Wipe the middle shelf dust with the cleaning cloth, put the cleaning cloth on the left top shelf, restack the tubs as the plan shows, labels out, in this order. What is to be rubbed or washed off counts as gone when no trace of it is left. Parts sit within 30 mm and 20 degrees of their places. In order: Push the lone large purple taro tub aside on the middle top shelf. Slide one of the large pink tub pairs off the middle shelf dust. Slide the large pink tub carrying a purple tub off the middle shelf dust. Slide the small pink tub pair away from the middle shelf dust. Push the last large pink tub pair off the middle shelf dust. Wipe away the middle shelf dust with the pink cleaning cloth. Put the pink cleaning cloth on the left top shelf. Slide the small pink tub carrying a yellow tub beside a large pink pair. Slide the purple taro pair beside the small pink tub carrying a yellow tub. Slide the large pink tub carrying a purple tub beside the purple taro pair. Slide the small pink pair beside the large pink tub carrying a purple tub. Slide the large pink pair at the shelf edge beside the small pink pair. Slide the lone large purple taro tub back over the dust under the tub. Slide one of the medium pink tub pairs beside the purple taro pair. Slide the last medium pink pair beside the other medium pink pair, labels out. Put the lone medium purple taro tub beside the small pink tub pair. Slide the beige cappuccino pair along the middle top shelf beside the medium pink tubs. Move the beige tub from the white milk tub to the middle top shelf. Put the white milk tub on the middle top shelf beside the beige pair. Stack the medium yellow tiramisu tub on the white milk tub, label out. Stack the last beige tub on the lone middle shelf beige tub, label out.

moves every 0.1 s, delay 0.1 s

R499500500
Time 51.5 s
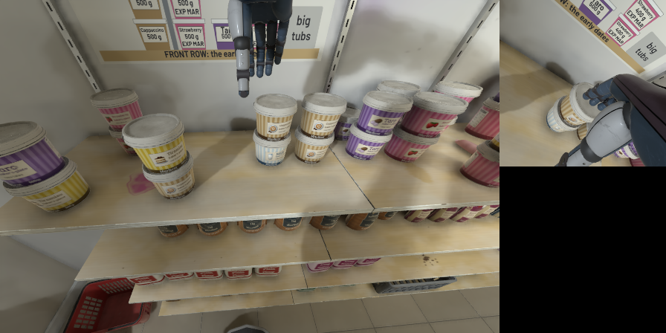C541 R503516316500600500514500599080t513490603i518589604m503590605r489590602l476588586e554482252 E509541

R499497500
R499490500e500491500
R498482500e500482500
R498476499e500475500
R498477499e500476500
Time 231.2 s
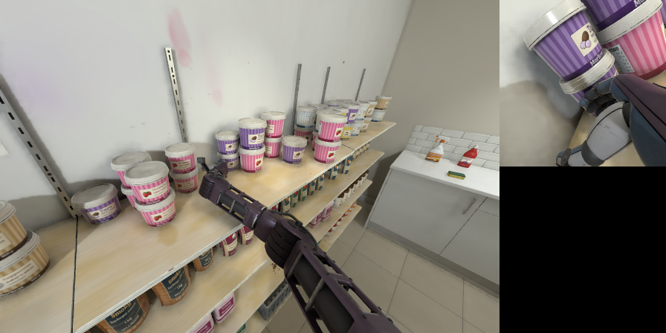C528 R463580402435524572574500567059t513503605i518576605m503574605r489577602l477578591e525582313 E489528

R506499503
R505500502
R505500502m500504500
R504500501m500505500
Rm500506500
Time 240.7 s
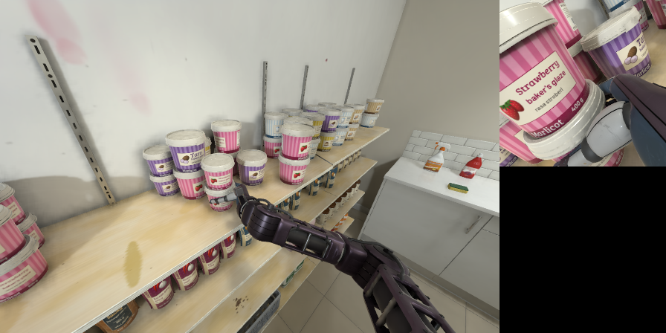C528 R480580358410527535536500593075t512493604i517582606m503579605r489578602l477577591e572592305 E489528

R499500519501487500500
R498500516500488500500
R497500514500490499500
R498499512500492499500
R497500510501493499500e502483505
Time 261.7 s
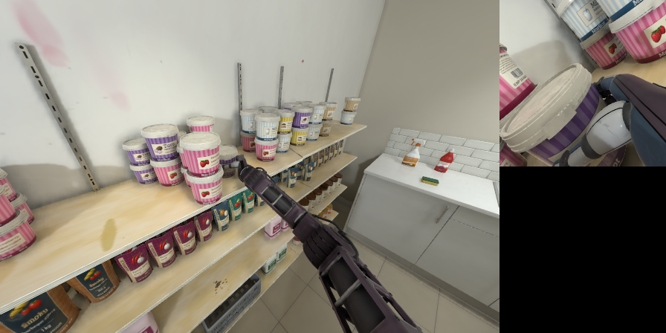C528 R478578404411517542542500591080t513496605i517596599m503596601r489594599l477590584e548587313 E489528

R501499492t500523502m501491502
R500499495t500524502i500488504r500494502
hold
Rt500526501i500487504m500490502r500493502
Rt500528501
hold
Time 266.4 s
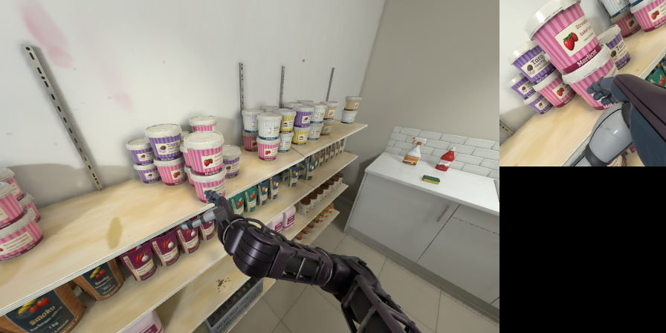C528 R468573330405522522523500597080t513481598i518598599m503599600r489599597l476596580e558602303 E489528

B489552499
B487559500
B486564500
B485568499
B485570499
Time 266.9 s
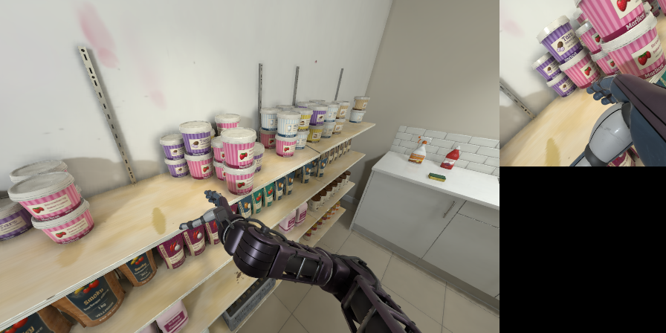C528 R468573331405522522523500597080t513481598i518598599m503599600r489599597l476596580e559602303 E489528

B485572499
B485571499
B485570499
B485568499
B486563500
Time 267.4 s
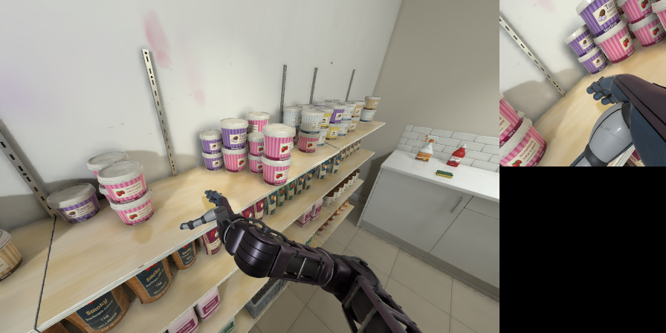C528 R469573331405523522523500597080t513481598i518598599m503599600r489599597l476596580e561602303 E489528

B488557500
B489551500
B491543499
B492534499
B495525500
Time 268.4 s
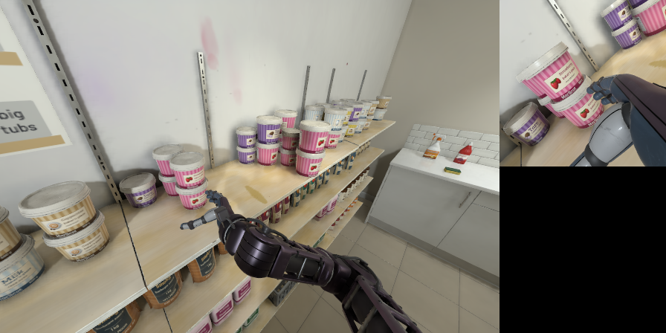C528 R469573331405523522523499597080t513481598i518598599m503599600r489599597l476596580e561602304 E489528

hold
hold
hold
hold
hold
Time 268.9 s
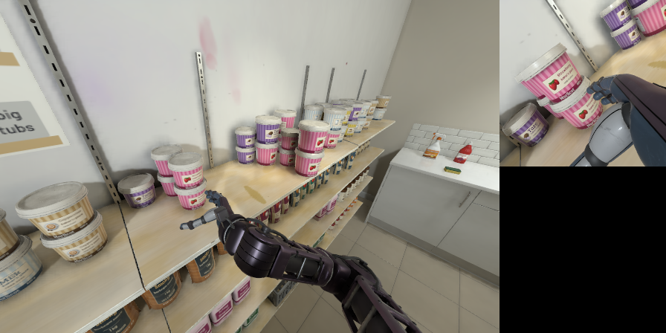C528 R469573331405523522523500597080t513481598i518598599m503599600r489599597l476596580e560602304 E489528

hold
hold
R500502505500502500500
R503504512500505500500
R506507521500509500500
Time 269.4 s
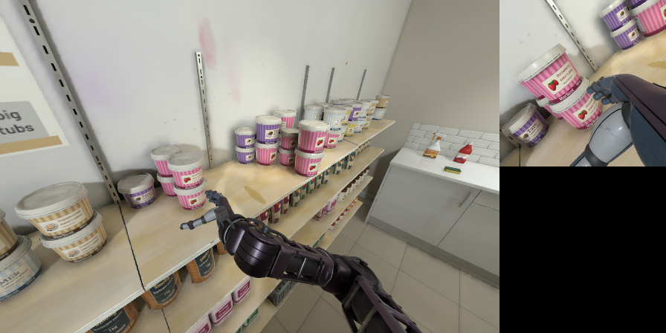C528 R469573331405522523523500597080t513481598i518598599m503599600r489599597l476596580e560602303 E489528

R507509527500511500500
R507510528500513500500
R506509524500512500500e495503499
R504507517500510500500
R503505512500508499500
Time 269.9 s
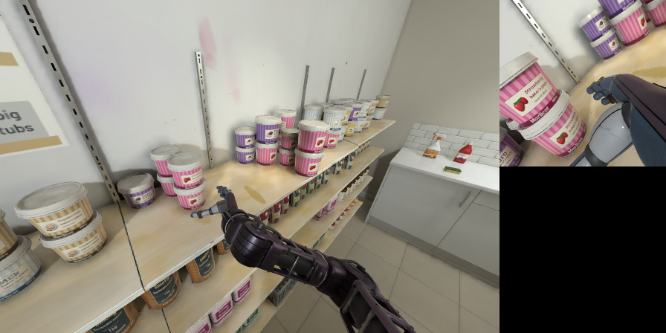C528 R473577344411522539540500592080t513481598i518598599m503599600r489599597l476596580e559604302 E489528

R501503506
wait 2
R499499498
hold
R495500501
R489502506
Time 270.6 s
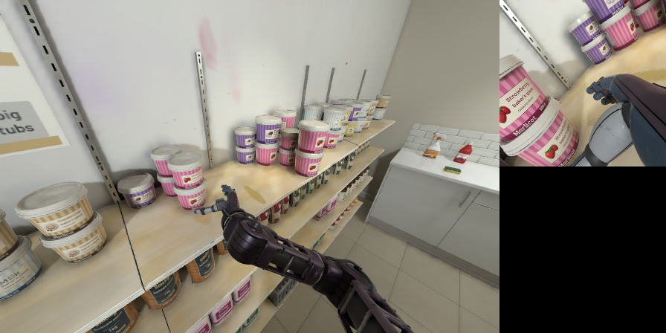C528 R474579348414523545546500589080t513481598i518598599m503599600r489599597l476596580e558605302 E489528

R480503513
R472503517500500501500
R467503518e472496507
R468502517e473495507
R474501514t500504502i500494503m500494503r500493503l500495503e477495505
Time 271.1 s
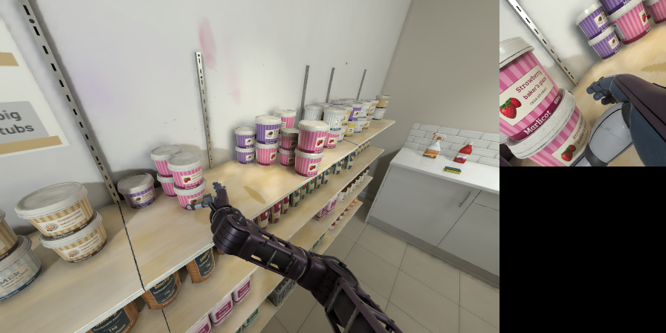C528 R464580354413522545546500589080t513481598i518598599m503599600r489599597l476596580e549604304 E489528

R481500510e482496503
R488500505500501500500t500504502r500494503l500496503e489497502
Ri500496503m500495503r500496502l500495504
Rt500501501i500502499m500496502r500497502
Rt500501501m500496502r500496502
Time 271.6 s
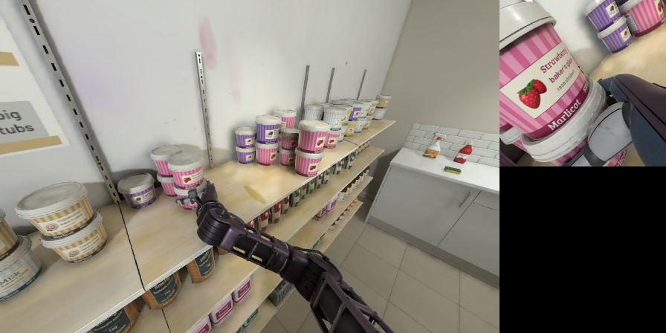C528 R456581359414522546547500588080t513485600i518593602m503593603r489592601l476591583e541602306 E489528

Rt500502502m500495501l500496502
Rt500504502i500501499m500495500r500494500l500497502
Rt500505502m500495500l500498501
Rt500502501m500495500r500496500
Rm500495500r500495500l500497502
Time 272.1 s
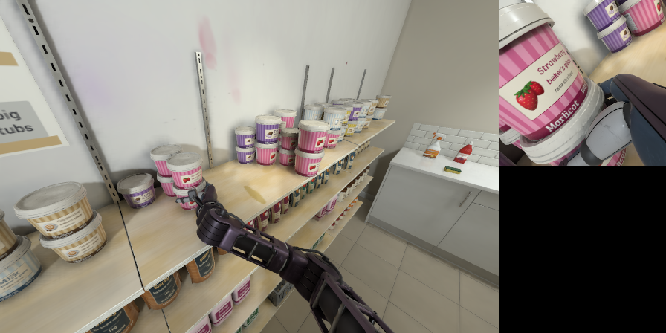C528 R456581359414522545547501588080t512487602i517593603m503585605r490585602l476585587e541603305 E489528

Rm500495500r500495500l500495502
Rt501508502i501494502m500499500r500498500l500498501
Rt501523505i501488504m500497500r500498500
Rt501537504i501483504m500493500r500496501
Rt501539503i501483504m500490500r500494501
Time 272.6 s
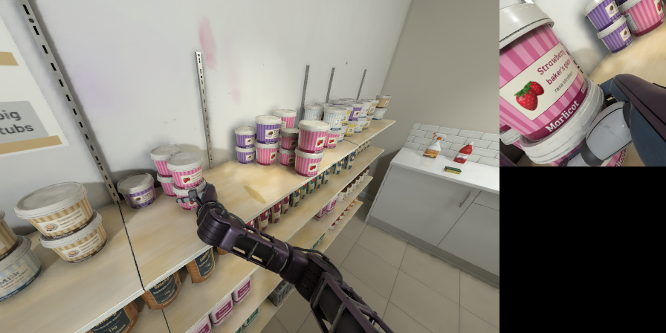C528 R456581359414522545547501588080t512489603i516589604m503582605r490582602l477581589e541603305 E489528

Rt502540502i501479504m500486500l500498501
R499499500m500486499l500497501
R505499505
R512499512t502540502i501481503
R519499523500502499500
R523499531
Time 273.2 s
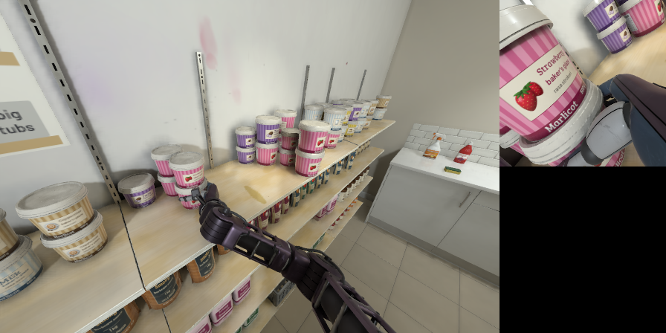C528 R458581361414522545547501589080t512490603i516586605m503580605r489580603l477578590e543602306 E489528

R523499537500503500500e513488506
R520499540500503500500
R516499542500503499500i500483503m500489499
R514499541500503499500
R514499540
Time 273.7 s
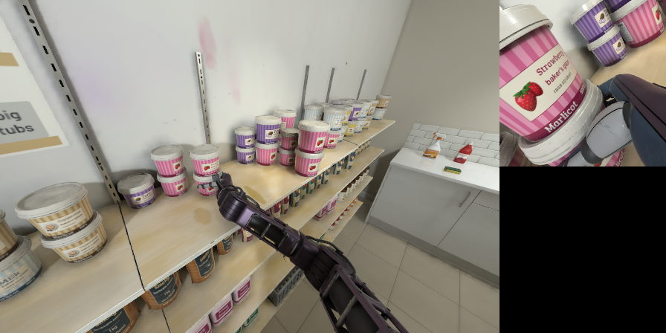C528 R467581379415522548550501587080t512490603i517586605m503580605r489580603l477578590e547598308 E489528

R514499540500503499500e496483509
R515499541500503499500e494481509
R515499541500504499500e490481509
R514499540500504499500e485481508
R512499538500504499500e482480507
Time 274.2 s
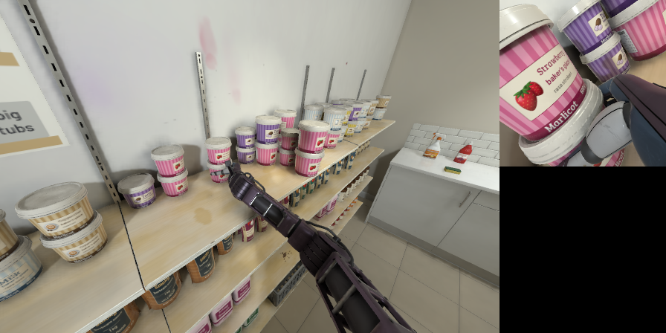C528 R474581399417522552553500585080t512490603i516586605m503580605r489580603l477578590e545590312 E489528

R510499531i501484503e483481506
R507499522500503500500e485484505
R504499511
hold
hold
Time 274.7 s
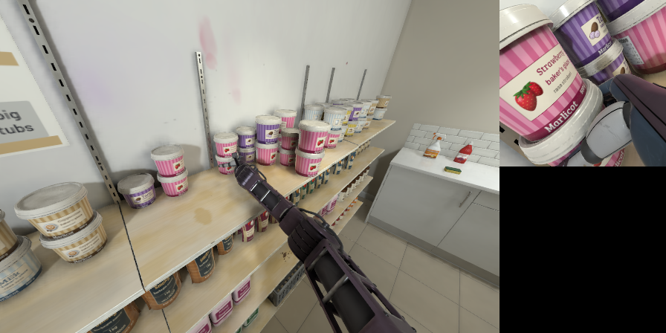C528 R479581413420522555557500582080t512490603i516586605m503580605r489580603l477578590e538582314 E489528

hold
Rt501521504i500493502m500494500r500498500
Rt501500500i500501500m500499500r500499500
Rt500498499i500502499m500502500r500502500
Rt500496498i500505498m500504500r500503500l500502499
Rt497495496i501508496m500513497r500514497l500508496
Rt498494496i502511495m500513497l500512493
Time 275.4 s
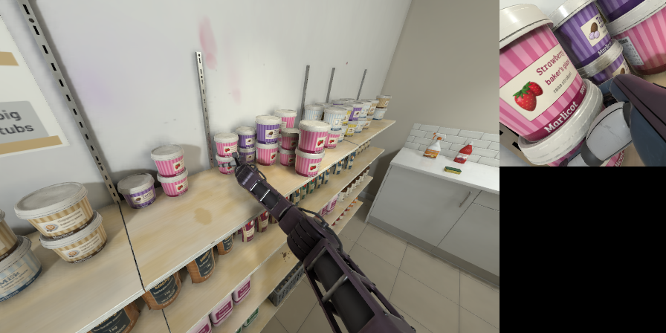C528 R479581414420522556557500582080t512487602i516587605m503582606r489582603l477578590e538582314 E489528

Rt501497498i502512494
Rt504501501i502508495l499508495
Ri502505495
Rl500502499
Rt499501501i501500498
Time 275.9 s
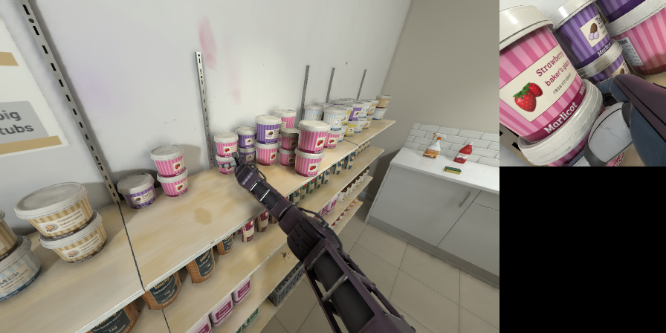C528 R479581414420522556557500582080t514484600i518597601m503595603r489595600l476592582e537582314 E489528

Ri500498501
Ri499497503
R500499497i499497503
R504498492
R509497486
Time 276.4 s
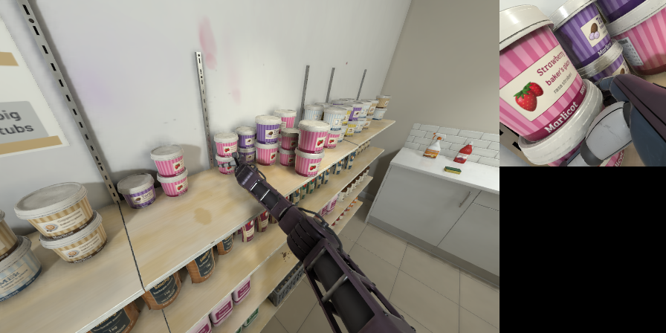C528 R479581413420522556557500582080t513484601i518596601m503595603r489595600l477592582e538582314 E489528

R514495481501500499500
R518493478
R520491473501499498500
R519490467500497497500t500497498i500504498m500504498r500505497l499504497
R509490459500494498500t500496497i500504497m500504497e538505491
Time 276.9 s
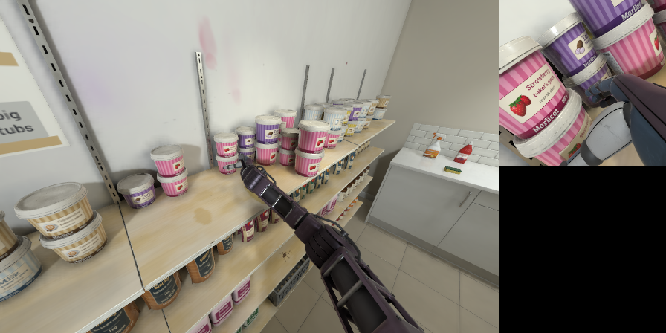C528 R486578405420523556557499582080t513485601i518594602m503595603r489595600l477592582e550588312 E489528

R495492455500490499500e532503491
R477496453500485499500i500501499m500501499r500501499l500501499e520502494
R462499457500481499500e508501497
R452501465500479500500e496497502
R447502473500478500500
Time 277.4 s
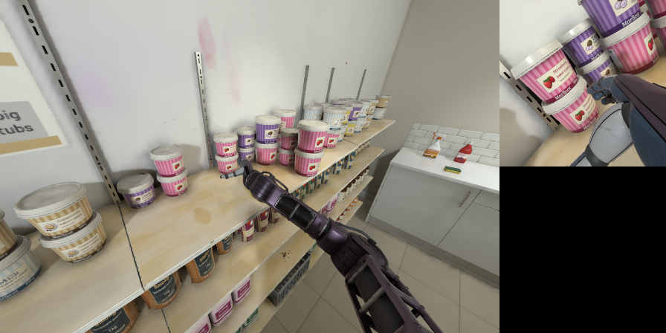C528 R482576385412525541542497591080t513481598i518598599m503599600r489599597l476596579e562589309 E489528

R449503480499479500500
R454505484499480501500
R464504488499484501500
R473504491499489501500
R485502495499494500500
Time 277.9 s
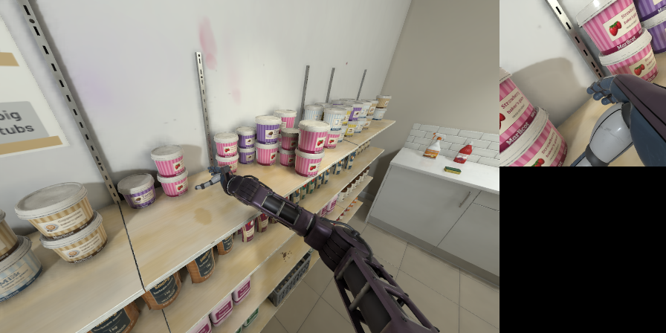C528 R460578374404525510510499599080t513481598i518598599m503599600r489599597l476596579e555586312 E489528

R493501497
hold
hold
hold
R486502500
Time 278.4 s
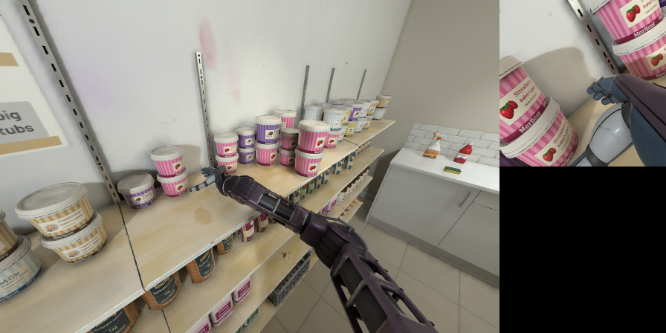C528 R457579373403525505505500600080t513481598i518598599m503599600r489599597l476596579e553585313 E489528

R472504501e475500503
R458505503500500501500e462499504
R453504503t500504502i500494503m500495503r500496503l500495504
R459503502
R470500501500500500500t500504502i500495503m500495503r500495503l500495504
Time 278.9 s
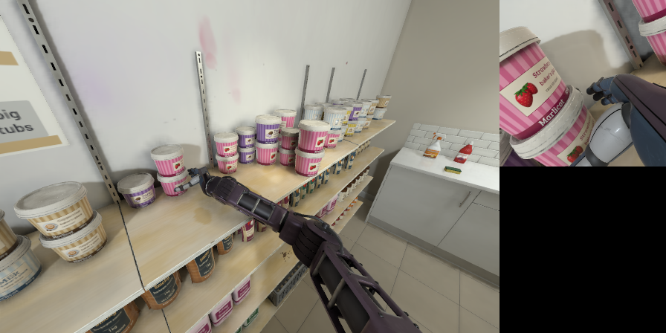C528 R441580374403524505505500600080t513482599i518595601m503597601r489597598l476594581e541584314 E489528

R485499500i500496503m500495503r500494503l500495503
Rt500501501i500496502m500495502r500494503l500496503
Rt500501501i500500499m500495501r500495502l500496503
Rt500502502i500501499m500495501r500495501
Rt500504502m500495500r500495500l500497502
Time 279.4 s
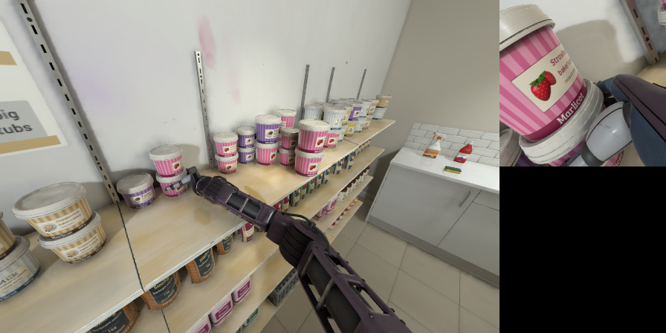C528 R436580375403523504505500600080t513486601i517591603m503589605r489589602l476588586e532583313 E489528

Rt500505502i500502499m500494500r500495500l500497502
Rt500506502m500495500r500495500l500496502
Rm500494500r500495500
Rt500499500m500499500r500499500l500499500
Rt500513502i500494502m500496500
Rt501528504i500487504m500492501
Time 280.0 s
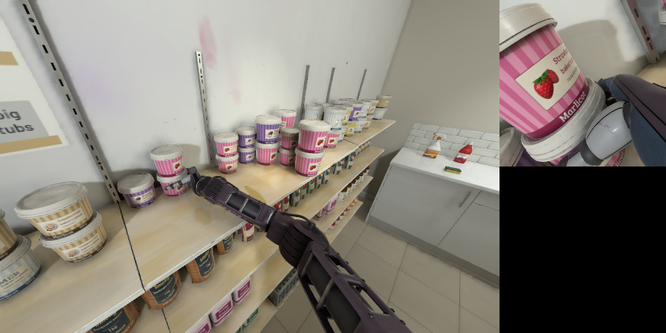C528 R436580375403524505505500600080t513489603i517594601m503583605r489582602l476582589e533584314 E489528

Rt501538502i500483504m500489500r500498500
Rt501534501i500487503m500488500r500494501
Rt501539499i500484505m500479498r500492501l501495503
hold
R503499500500501499500i501484504
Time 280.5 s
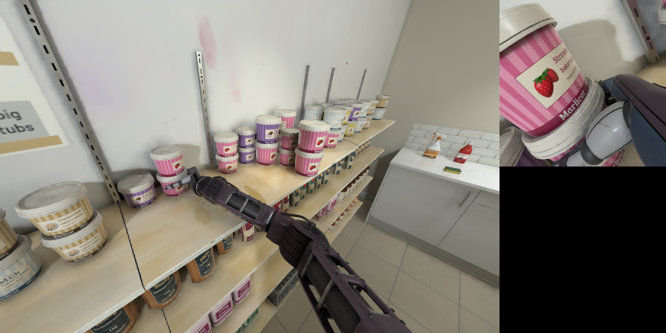C528 R436580375403523504505500600077t513495604i516586604m503584605r489583602l476582588e533584314 E489528

R511499500500503499500t500537499
R523499502500506499500
R535498504500509499500
R543499506500511499500e528512496
R545499506500512499500e528510496
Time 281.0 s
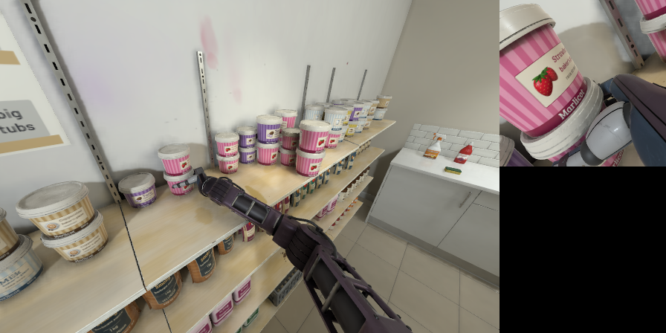C528 R444580376403523511511500599077t513495604i516586605m504583605r490583602l477578591e539587313 E489528

R544499506500513499500i502485503e527509495
R542499506500513499500
R541499506499512499500
R541498506499512499500
R541499506500512499500
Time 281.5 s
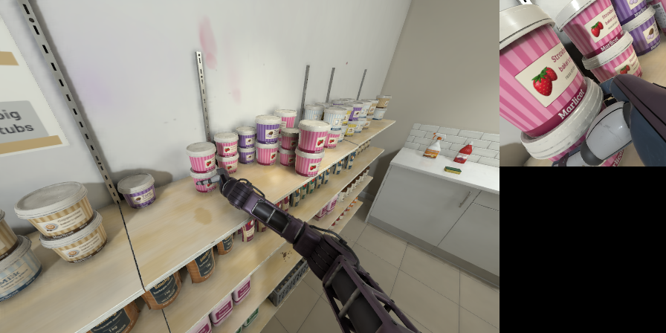C528 R464581381408523531532500595077t513495604i516586605m504583605r490583602l477578591e551593310 E489528

R542499507500513499500e521502495
R541499507500512499500
R541499508499512498500t499538499i502486503r500492501
R539499509499512499500
R539498510499512499500
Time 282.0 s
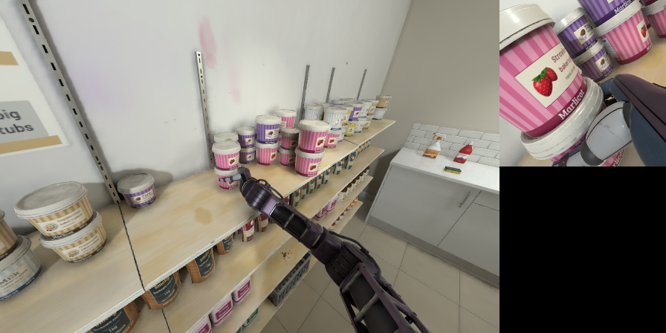C528 R485581386416523548550500587077t513495604i517586605m504583605r490583602l477578591e560595307 E489528

R533499510500511499500e512497497
R526499508500508498500e510496498
R516499505500505499500i502487503e506496500
R507499501499503499500e503499500
hold
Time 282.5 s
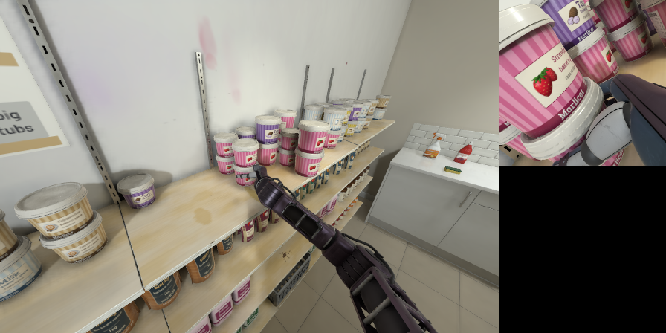C528 R499581391424524561562500578077t513495604i517587605m504583605r490583602l477578591e566595305 E489528

hold
hold
Rt499529501i501491502m499485499r500494501
Rt500510501i501497501m500495500r500498500
Rt500499500i500501500m500501500r500501500l500501500
Rt500497500i500503499m500503500r500503500l500503499
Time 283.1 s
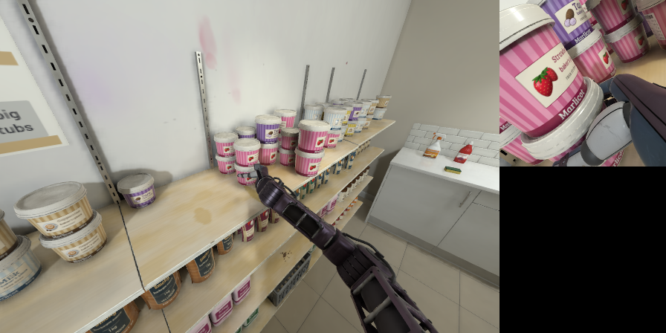C528 R500580392425524562563500577078t513494604i517587605m504583605r490583602l477578591e566595305 E489528

Rt500496499i500504498m500505500l500504498
Rt500491496i501510495m500511497r500511497l499513493
Rt500492496i502510494m499509497r500509497
Rt500494497i503510494
Rt500499499i503509493l500505497
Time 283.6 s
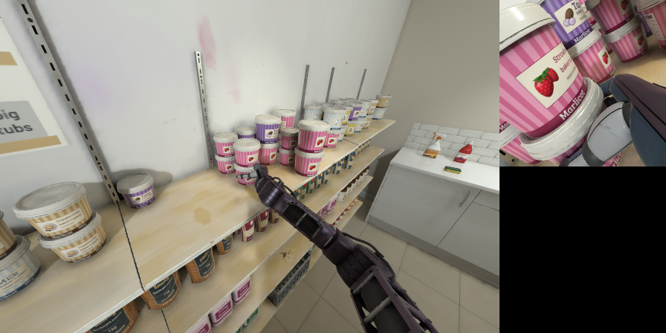C528 R500581391425524562564501577080t513485601i516594602m504593603r490593600l477588586e565595305 E489528

Ri504508493l500502498
Ri504506493
Ri501497501l499502499
Ri499492505l499503498
Ri498492506
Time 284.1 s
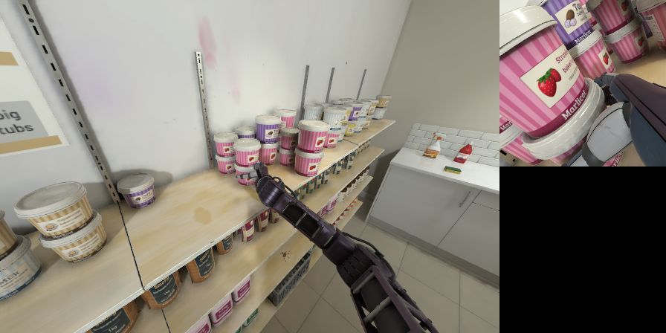C528 R500580392425525562564500577080t513484600i520603595m503595602r490595599l477591584e565595306 E489528

Ri498495504l500501499
hold
Re505494501
Ri500499501e511483504
Ri500499501e515473506
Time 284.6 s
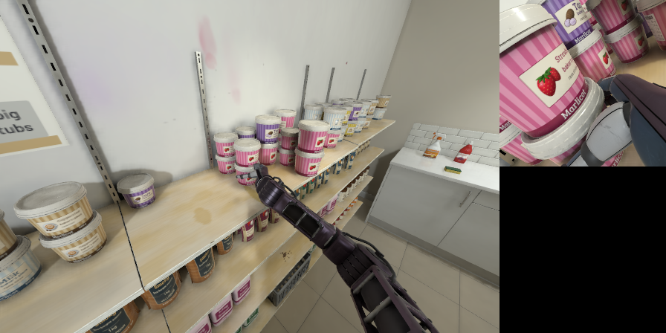C528 R500580392425525562564500577080t513484600i517595601m503595602r490595599l476593582e566594306 E489528

Ri500498501e516469506
Re513468506
Re510468506
Ri501499500e509467505
Re506467505
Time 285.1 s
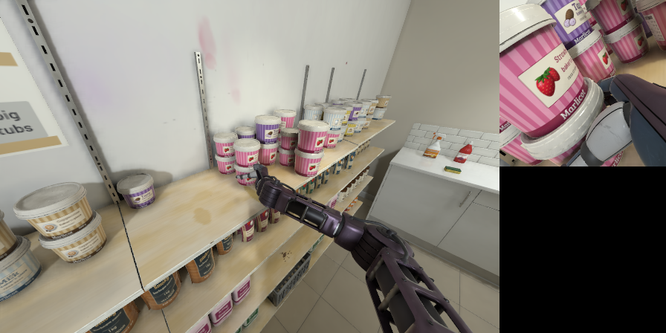C528 R500581391425524562564500577080t513484600i517594602m503595602r490595599l476593582e572581309 E489528

Re504469504
Re501469504
Re500473503
hold
hold
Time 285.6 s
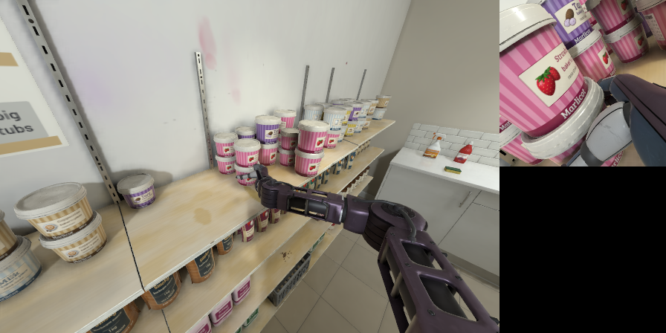C528 R500581392425524562564500577080t513484600i518593602m503595602r490595599l476593582e573566311 E489528

hold
hold
R505498493i500501500
R511497488e517506491
R517494480501501499500e523512487
R517493474502502499500e522516486
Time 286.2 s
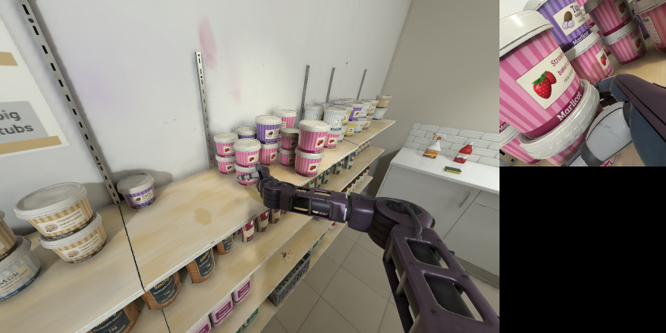C528 R502580390425525562564500577080t513484600i518594601m503595602r490595599l476593582e576565309 E489528

R512491466502503499500e520516486
R504491460503503499500t500497498i500504497m500503497r500504497l500503498e516519487
R489493456503501500500e505525492
R474496456504499501500i500503498m500503498e491533498
R459499462503496502500e476539504
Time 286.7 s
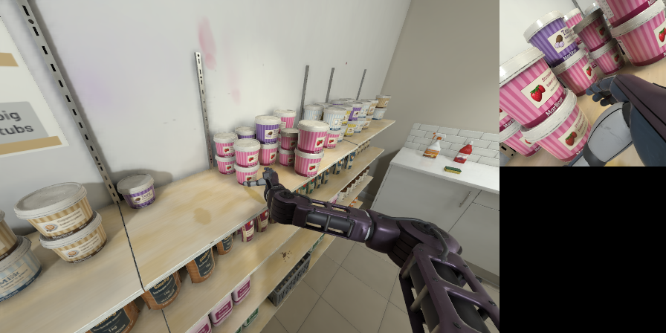C528 R507577374428523565566497575080t513482599i518597600m503597600r490597597l476595580e584574304 E489528

R449500469503493503500e463541507
R442500478503491503500e455542507
R440500483503491502500e449541504
R440500487502492501500e445536502
R439500488501492501500e445524502
